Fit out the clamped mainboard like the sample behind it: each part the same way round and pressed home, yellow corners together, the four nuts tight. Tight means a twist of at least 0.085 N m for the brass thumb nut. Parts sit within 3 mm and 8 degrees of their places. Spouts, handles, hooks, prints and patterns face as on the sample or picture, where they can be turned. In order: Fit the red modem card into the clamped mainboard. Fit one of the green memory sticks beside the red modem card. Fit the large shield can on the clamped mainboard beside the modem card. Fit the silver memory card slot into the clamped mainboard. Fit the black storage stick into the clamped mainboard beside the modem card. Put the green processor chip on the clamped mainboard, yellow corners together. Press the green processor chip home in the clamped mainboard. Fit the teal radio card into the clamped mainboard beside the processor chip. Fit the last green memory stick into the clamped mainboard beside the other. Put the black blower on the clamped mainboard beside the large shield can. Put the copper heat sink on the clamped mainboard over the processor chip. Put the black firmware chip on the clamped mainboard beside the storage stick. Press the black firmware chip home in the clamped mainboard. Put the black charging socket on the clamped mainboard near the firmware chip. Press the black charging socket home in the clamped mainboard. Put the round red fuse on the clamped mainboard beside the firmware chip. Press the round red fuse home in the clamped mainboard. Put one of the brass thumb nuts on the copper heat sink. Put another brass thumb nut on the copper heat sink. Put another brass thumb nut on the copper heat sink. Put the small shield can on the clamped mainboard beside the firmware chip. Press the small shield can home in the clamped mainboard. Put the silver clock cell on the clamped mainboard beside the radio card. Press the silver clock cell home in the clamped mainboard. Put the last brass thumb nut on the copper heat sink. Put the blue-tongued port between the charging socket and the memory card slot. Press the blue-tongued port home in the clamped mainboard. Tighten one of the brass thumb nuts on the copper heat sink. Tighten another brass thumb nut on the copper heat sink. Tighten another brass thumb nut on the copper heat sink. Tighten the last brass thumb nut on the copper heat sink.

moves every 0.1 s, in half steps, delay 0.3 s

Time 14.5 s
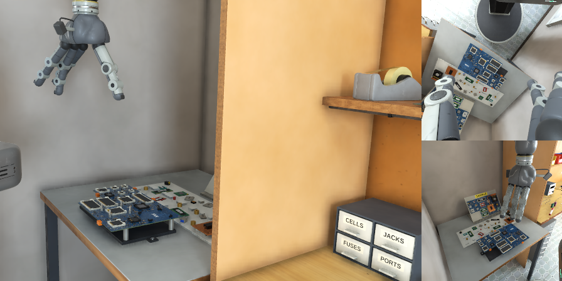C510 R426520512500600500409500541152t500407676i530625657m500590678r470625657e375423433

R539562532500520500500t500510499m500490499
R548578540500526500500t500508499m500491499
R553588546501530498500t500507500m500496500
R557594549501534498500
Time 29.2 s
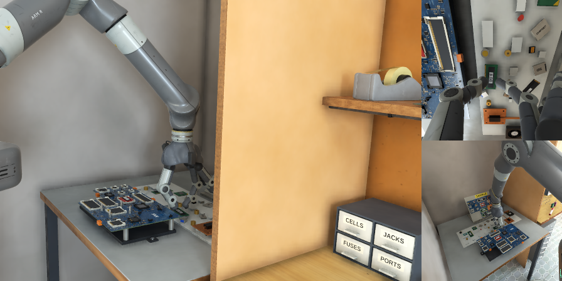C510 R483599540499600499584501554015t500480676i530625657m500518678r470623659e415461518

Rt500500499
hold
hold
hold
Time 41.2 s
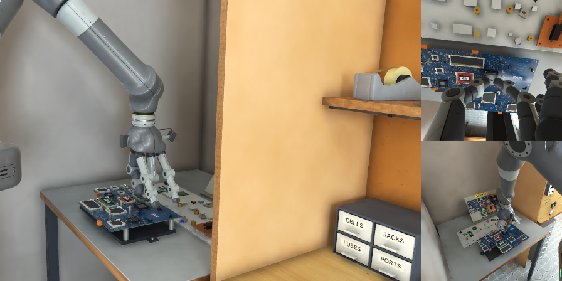C510 R458586525500600501560500420007t500483676i530611667m500513678r470613666e384452519

R500504500
R500512500
R500518500
R501518498
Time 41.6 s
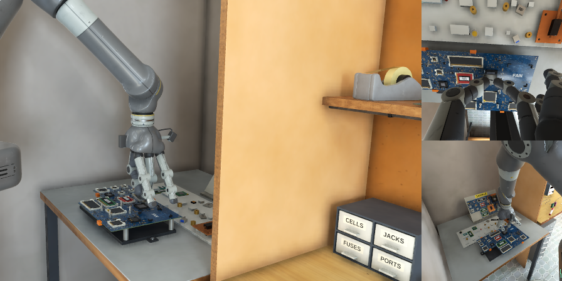C510 R458586524500600500559500419007t500483676i530611667m500513678r470613666e384453520

R501514498
R500508500
R500508500
R500510500
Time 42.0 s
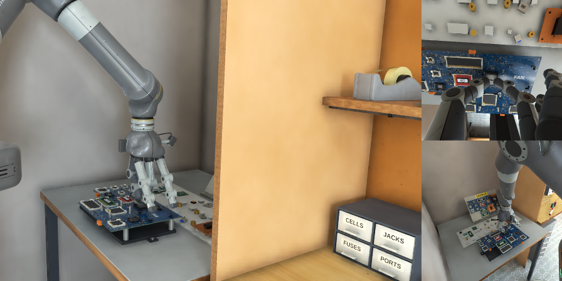C510 R458590524500600500559500419007t500483676i530611667m500513678r470613666e385454521

R500514500
R500518500
R499522502
R500526500
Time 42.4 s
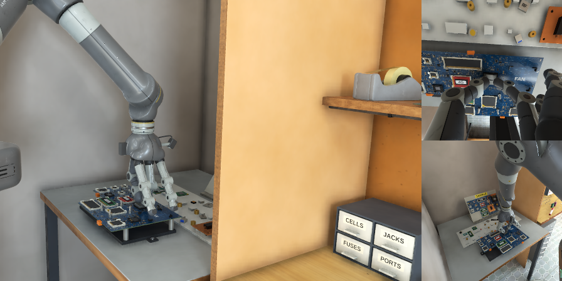C510 R458591524500600500559500419007t500483676i530611667m500513678r470613666e386455522

R500528500
hold
hold
R499516502r500505496
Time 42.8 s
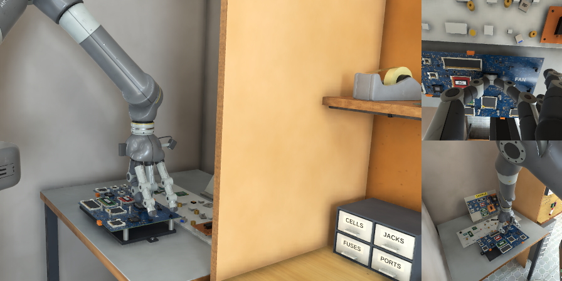C510 R458591524500600501559501419007t500483675i530611667m500514677r470613666e387455522

R499504502t500502500i500504498m500496500
R500500500t500500501i500510493m500500501r500509492
R500496500t500498501i500512490m500502501r500509492
R504486505500490500500i500509492m500503500r500509492
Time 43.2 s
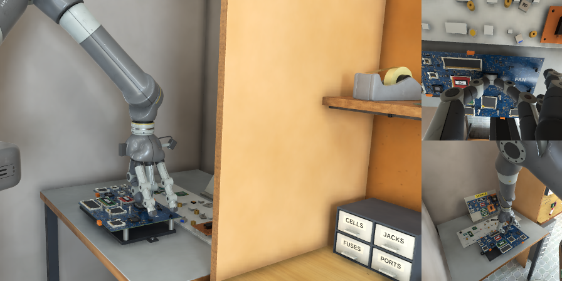C510 R458591524500600501559501419007t500483675i530611667m500514677r470614666e387455522

R512478510500476500500t500498500
R528484523500444500500
R544492536500414500500r500503497
R550498540500400500500r500503497
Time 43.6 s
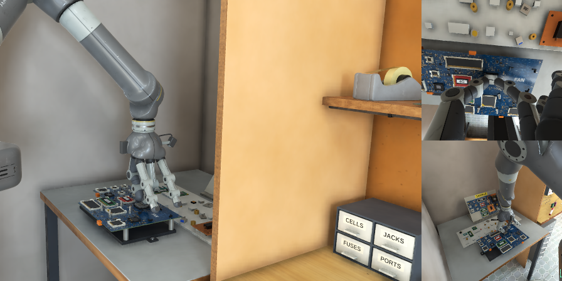C510 R459589525500600500564500423010t500482676i530623658m500516678r470619662e386454521

R549500539500398500500
R544502538500398500500r500503497e554506490
R543504537500396500500r500503497e551508490
R542506534501396498500r500503497e552506486
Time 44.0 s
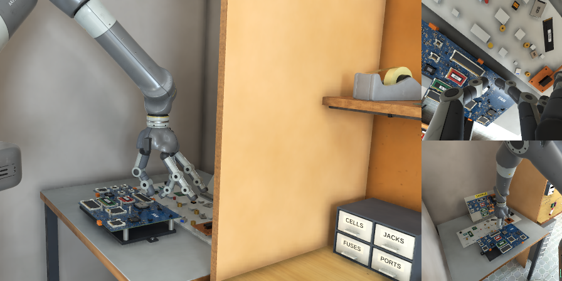C510 R468588532499600500597500477012t500481676i530624657m500517678r470618663e395452517

R542504534503398499500e553508484
R540506533500398500500r500505496
R540508533500398500500
R540508533502398501500
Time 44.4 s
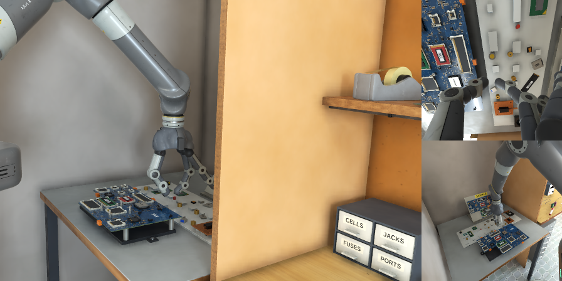C510 R478589540500600499585500553012t500481676i530624657m500517678r470616664e407454515

R542506534503398499500r500505496
R544508536501398498500r500505496
R543512537501396498500
R544514538500396500500e550536492
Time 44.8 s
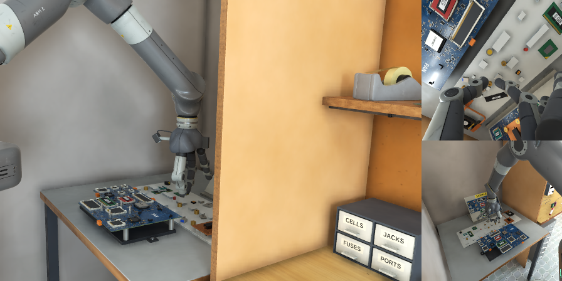C510 R487590548500600499522501598012t500481676i530624657m500517678r470620661e419457512

R545516537500400500500r500502498e548542496
R542518534502414501500e545544496
R534516529503434499500
R520510518501464498500
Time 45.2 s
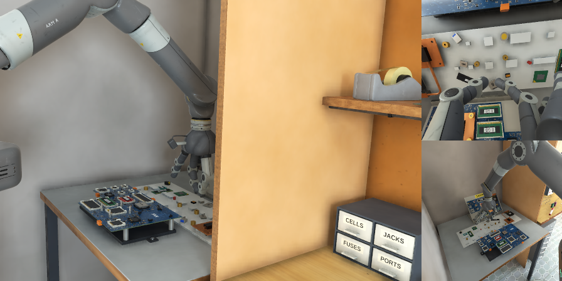C510 R497593556500600499446501584012t500481676i530624657m500517678r470623659e431464509

R507502504501488498500
hold
hold
R498512499500498500500
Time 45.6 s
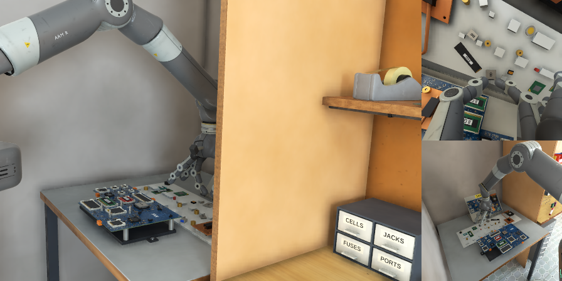C510 R503596561500600500417500555012t500481676i530624657m500517678r470623659e439472509

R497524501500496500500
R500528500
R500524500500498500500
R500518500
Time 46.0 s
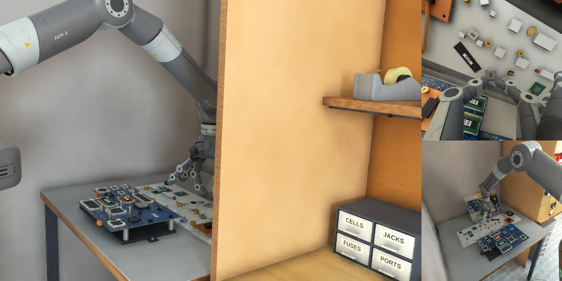C510 R502597561500600500416500554012t500481676i530624657m500517678r470623659e439472509

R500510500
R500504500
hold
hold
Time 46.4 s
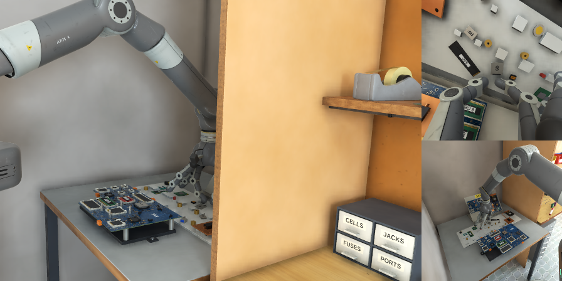C510 R503602561500600500415500553012t500481676i530624657m500517678r470623659e440475510

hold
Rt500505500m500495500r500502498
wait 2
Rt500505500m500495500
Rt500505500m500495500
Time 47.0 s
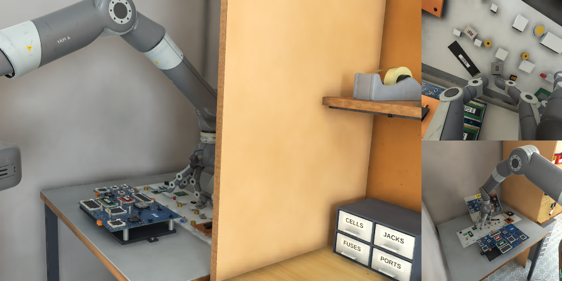C510 R503602561500600500415500553011t500482676i530624657m500516678r470623659e441475510

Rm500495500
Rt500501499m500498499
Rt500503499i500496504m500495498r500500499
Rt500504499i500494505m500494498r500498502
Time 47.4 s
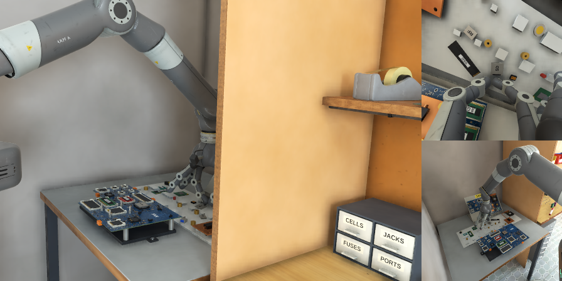C510 R503602561500600500415500553000t500487676i530624657m500510678r470622660e441475510

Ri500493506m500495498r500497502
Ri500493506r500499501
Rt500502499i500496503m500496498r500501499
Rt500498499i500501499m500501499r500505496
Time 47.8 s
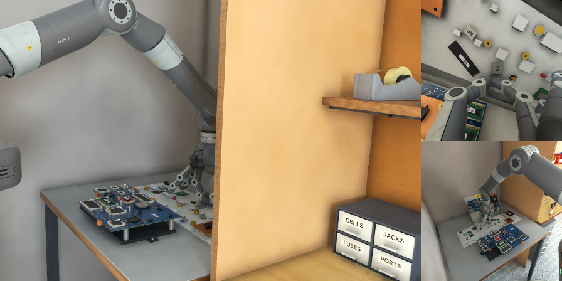C510 R503602561500600500415500553000t500489676i530620661m500508678r470618663e441475510

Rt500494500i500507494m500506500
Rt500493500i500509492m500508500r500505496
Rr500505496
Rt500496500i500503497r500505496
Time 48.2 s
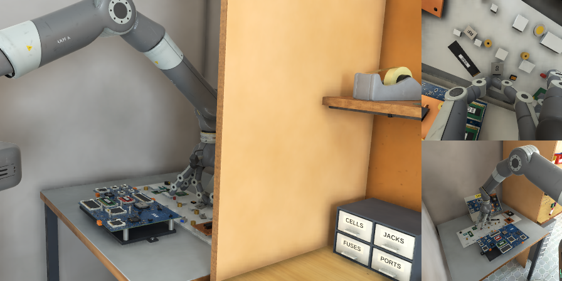C510 R503602561500600500415500553000t500488676i530617664m500509678r470618663e441475510

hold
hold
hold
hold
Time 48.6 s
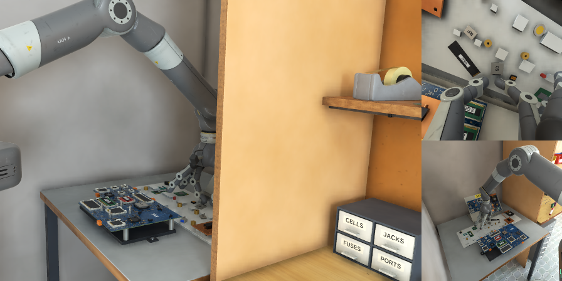C510 R503602561500600500415500553011t500482676i530624657m500517678r470623659e441475510

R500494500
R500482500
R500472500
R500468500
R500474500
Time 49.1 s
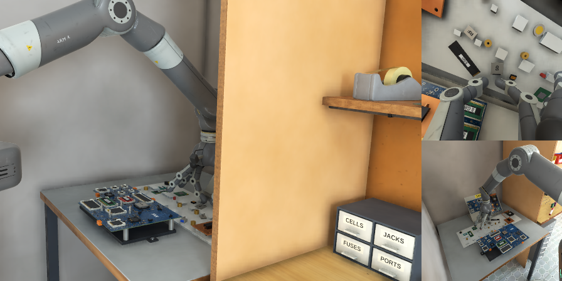C510 R503601561500600500415500553012t500481676i530624657m500517678r470625657e440475510

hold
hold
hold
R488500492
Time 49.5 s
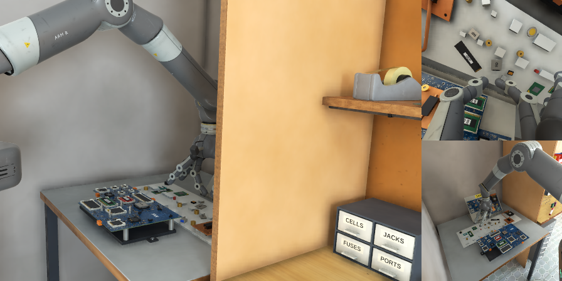C510 R503595561500600500415500553012t500481676i530624657m500517678r470625657e439472508

R477500485
R470498480
R470498480
R480500490
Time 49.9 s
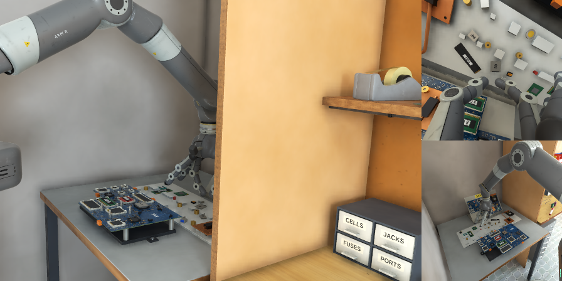C510 R501596560500600500415500553012t500481676i530624657m500517678r470625657e439471508

R492500497
hold
hold
R500512500499498502500
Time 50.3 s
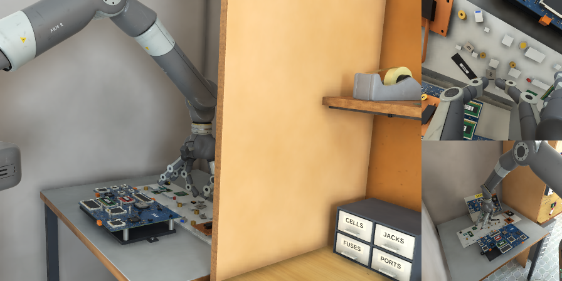C510 R496595557501600500415500553012t500481676i530624657m500517678r470625657e436466506

R502524501499496502500
R502528501
R501522498
R499516497
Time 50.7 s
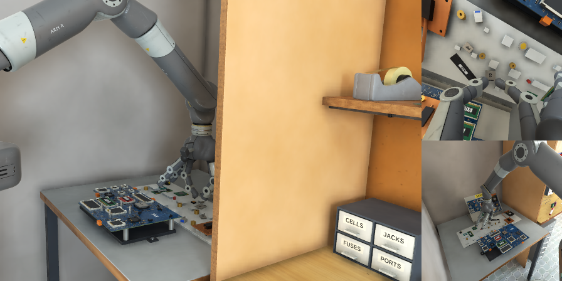C510 R496597557500600500415500552012t500481676i530624657m500517678r470625657e436466507

R500510500
hold
R500502500
hold
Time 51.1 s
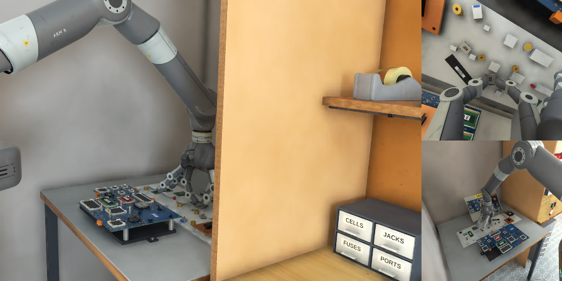C510 R496602557499600500414500551012t500481676i530624657m500517678r470625657e438470508

hold
R500500500t500504500m500496500
Rt500505500m500495500
Rm500495500
Rt500505500m500494500
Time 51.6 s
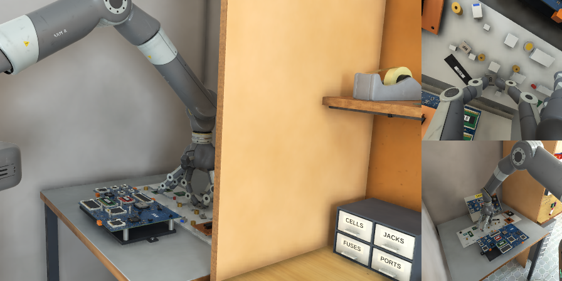C510 R496602557500600500414500551012t500482676i530624657m500517678r470625657e438470508

Rt500505500m500494500
Rt500501500m500498499
Rt500503498i500497503m500495497r500496503
Ri500495504r500494505
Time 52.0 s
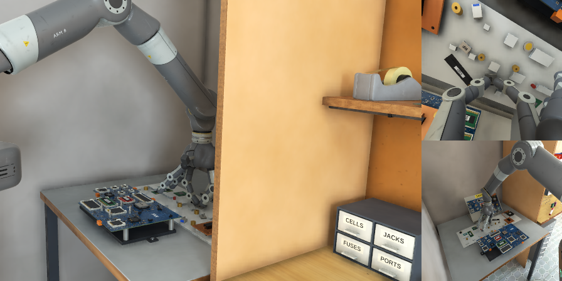C510 R496602557500600500414500551004t500486676i530624657m500513678r470625657e438470508

Ri500494505r500493506
Ri500493506r500493506
Ri500494504r500492506
Ri500494505r500495503
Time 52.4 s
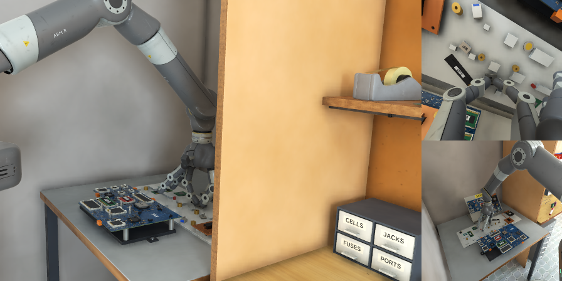C510 R496602557500600500414500551004t500486676i530622659m500513678r470621659e438470508

Ri500494504
R500500500r500498501
R500486500500498500500
R496470500500494500500
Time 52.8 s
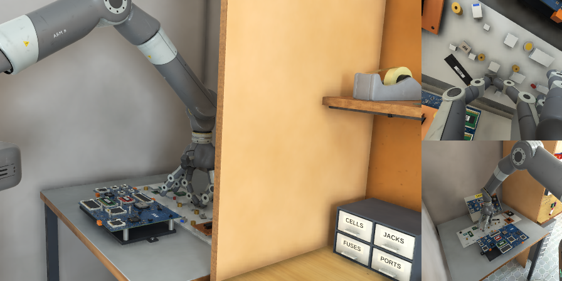C510 R496602557500600500414500551004t500486676i530614665m500513678r470612666e438470508

R477452499500484500500
R453446498500474500500
R423450500500462500500
R397462500500454500500
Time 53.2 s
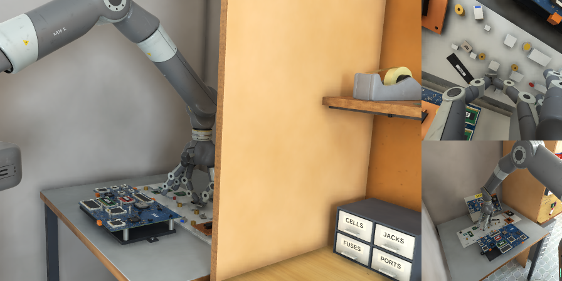C510 R496599557500600500413500550004t500486676i530611667m500513678r470611667e437468507

R386474500500448500500e444444483
R384482499499446502500
R383490500497444501500
R384494499498444499500
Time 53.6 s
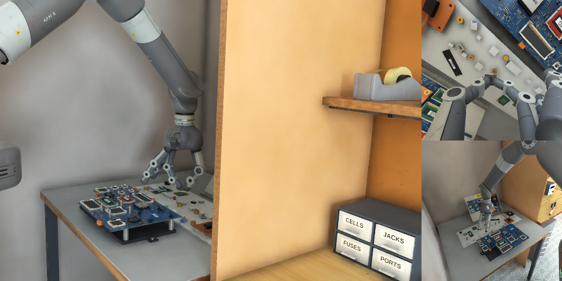C510 R480589557500600500403500524004t500486676i530611667m500513678r470611667e429455502

R381498499499446502500
R383500500499448502500
R390502500499454502500
R400502500499460502500
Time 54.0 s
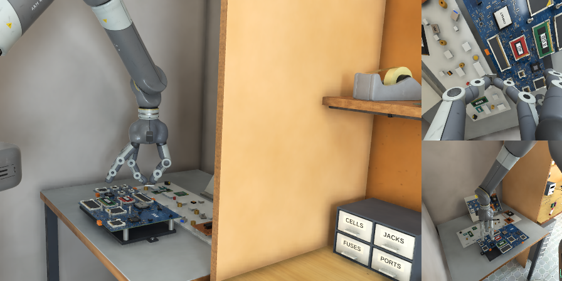C510 R454586557501600500402501482004t500486676i530611667m500513678r470611667e418445499

R422502499499472502500
R446502498499482502500
R474500500
R493500500502498501500
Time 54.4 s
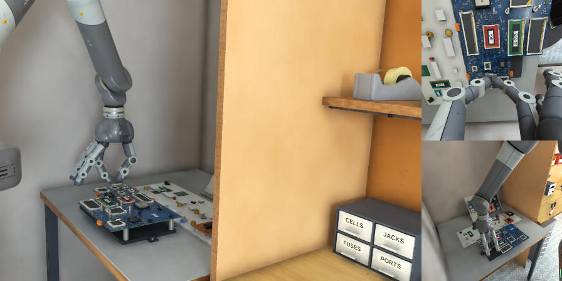C510 R430586557501600500414501448004t500486676i530611667m500513678r470611667e410441497

hold
hold
R500508500499500502500
R502516501
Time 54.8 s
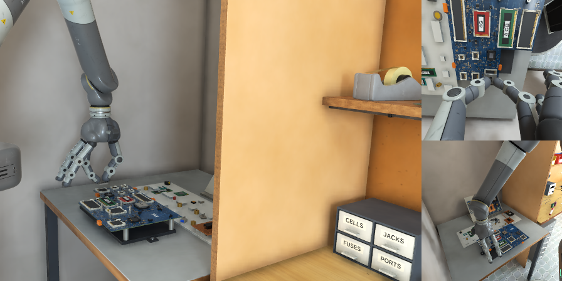C510 R423586556500600500419500441004t500486676i530611667m500513678r470611667e408440497

R503518499
R501516498
R500512500
R500508500
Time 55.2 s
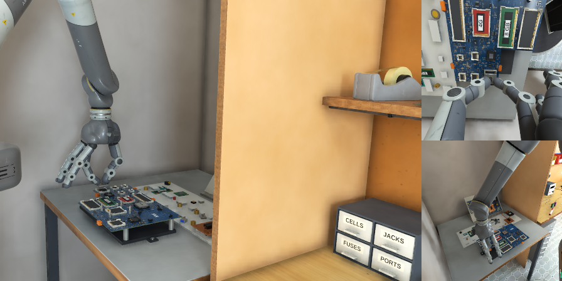C510 R423588556500600500419499441004t500486676i530611667m500513678r470611667e409441498

R500508500
R500510500
R500516500
R500520500
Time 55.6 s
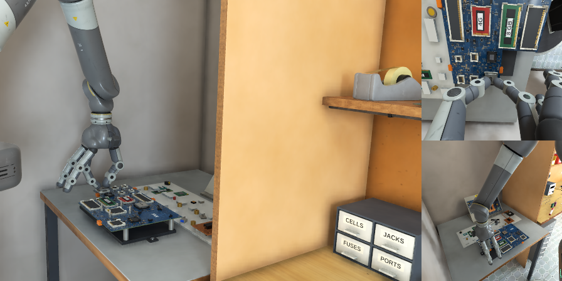C510 R423591556500600500419500441004t500486676i530611667m500513678r470611667e410442500

R500524500
R501528498
R500528500
hold
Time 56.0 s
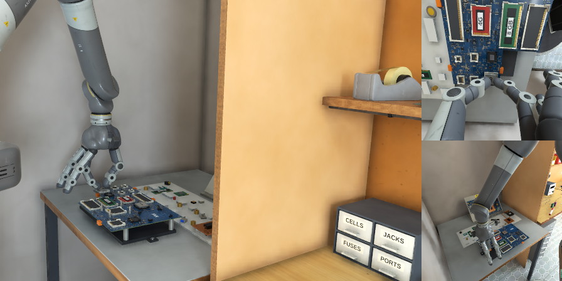C510 R423591557500600500419500441005t500486675i530611667m500514677r470611667e410442500

hold
R498514499t500501500i500501500m500494499r500501500
R498504499t500499501i500506496m500497500r500506496e493498503
R500500500t500498501i500511491m500500501r500511492
R500496500t500497501i500512490m500501501r500512490
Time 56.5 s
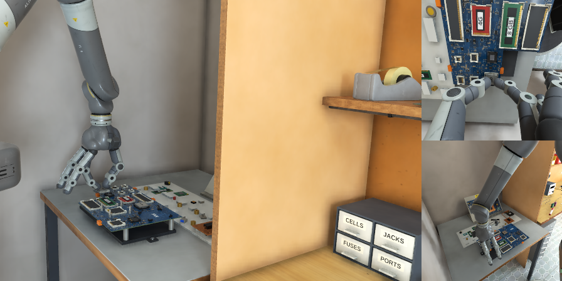C510 R423592557500600500419500441005t500486675i530611667m500515677r470611667e410443501

R500486500t500497501m500502501r500509493
R501478498m500501500
R501484498
R500494500
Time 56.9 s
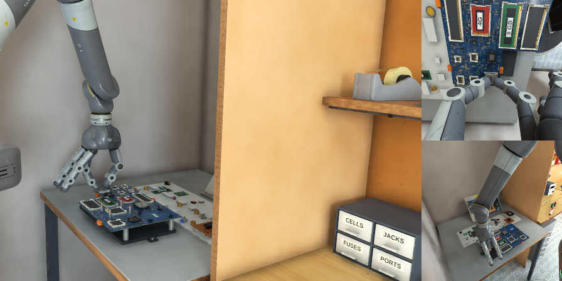C510 R423591557500600500419500441006t500485675i530620661m500514678r470620661e409442500

hold
hold
R521490497500502500500t500501500m500499500
R548482493500506500500
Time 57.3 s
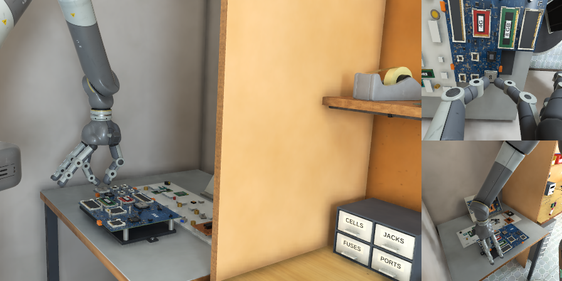C510 R423588556500600500419500441008t500483676i530624657m500515678r470625657e408441498

R577486488500512500500
R598496485500518500500
R612502485500522500500
R618506484500522500500
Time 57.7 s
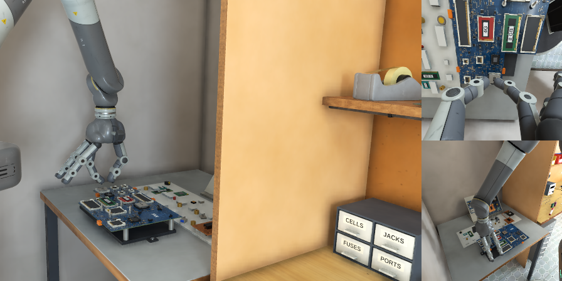C510 R428586556500600500418500443008t500483676i530624657m500514678r470625657e410440497

R619508482500524500500
R618510484500524500500
R618514484501524498500e547534504
R618516484501524498500
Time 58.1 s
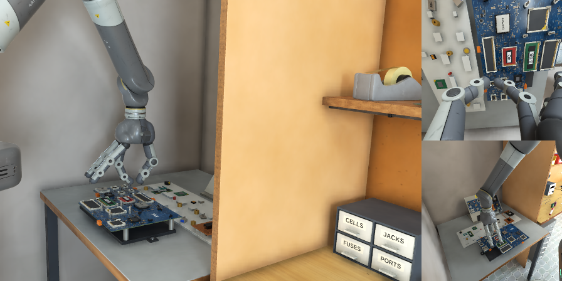C510 R455586552499600500409499458007t500484676i530624657m500514678r470625657e423445494

R616516482501524498500
R616518482499524497500
R611522484498520499500
R600524486500518500500
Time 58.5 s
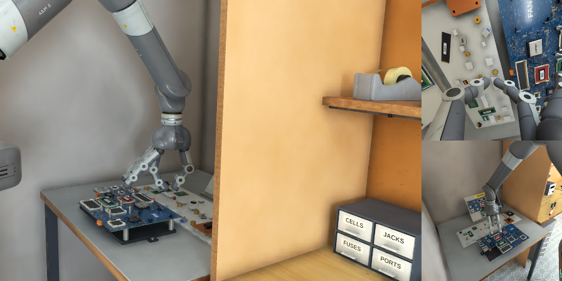C510 R477589549499600500404499474007t500484676i530624657m500514678r470625657e431451495

R579522489501514498500
R552516493502508497500
R523508498
R506502499
